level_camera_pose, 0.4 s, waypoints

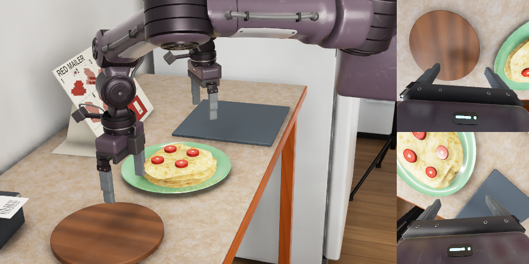R -2 523 1342, 0 100 0, -35 0 94, 110. L -169 546 985, 0 100 0, 41 0 91, 110. Base. Camera 644, -1 41 91, 100 3 0
R500631585500600500465500594110 L458637496500600500541500591110 B500500500

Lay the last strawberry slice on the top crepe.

R505631604500600500465500594110
